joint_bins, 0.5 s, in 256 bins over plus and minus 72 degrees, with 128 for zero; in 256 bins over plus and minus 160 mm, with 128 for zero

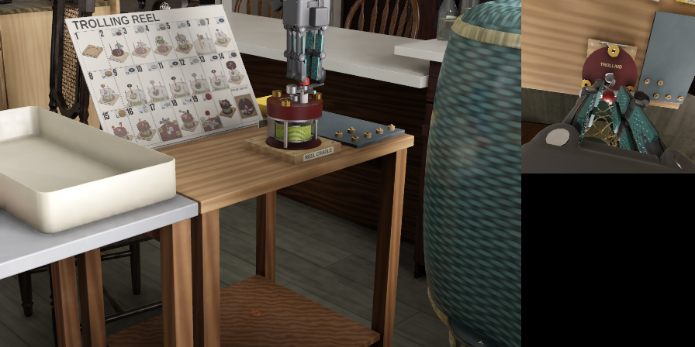R joints 156 26 39 122 -41 -61 68, 564 -94 174, 1 0 -100, -23 -97 0, 26. Torso joints 439. Camera -363 1101 473, 62 -71 -33, -75 -66 1

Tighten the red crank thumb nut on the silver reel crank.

110 142 151 128 110 112 33 59 128
